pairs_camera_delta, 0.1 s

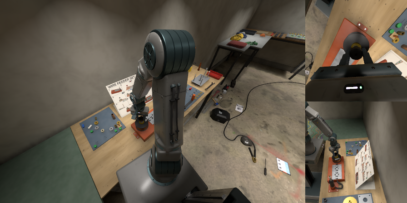R -82 124 724, 0 68 73, -99 -11 10, 37. Base. Camera 765, 0 -68 -73

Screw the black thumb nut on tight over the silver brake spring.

position x=+0 y=-1 z=-1 rotation rx=+0.0 ry=+2.7 rz=+2.9 grip=-2 | base forward=+0 left=+0 turn_left=+0.0
